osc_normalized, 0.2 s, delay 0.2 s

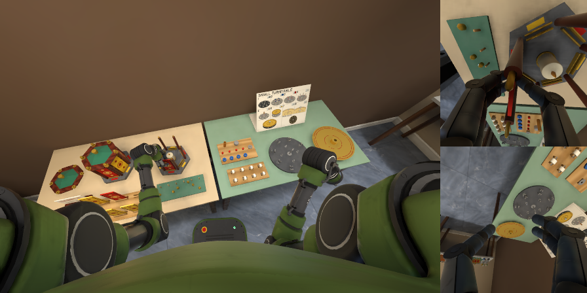R 314 -453 1160, 30 -30 -91, 70 71 0, 61, tips 0 -40 145, 12 38 147, -12 38 147. L 506 310 946, -10 -17 -98, 99 1 -10, 5, tips 0 12 145, 12 -10 147, -12 -10 147. Base. Head -3 60. Camera 99 -4 1823, 50 -3 -87, -5 -100 0

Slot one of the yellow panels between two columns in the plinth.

[0.000, 0.000, 0.000, 0.000, 0.000, 0.000, 0.03, 0.000, 0.000, 0.000, 0.000, 0.000, 0.000, 0.000, 0.000, 0.000, -0.014, 0.008, 0.233, 0.000, 0.000, 0.000, 0.76, 0.000, 0.014, 0.000, 0.000, -0.019, -0.001, 0.000, -0.025, -0.001, 0.000, 0.000, 0.000, 0.000, 0.000]
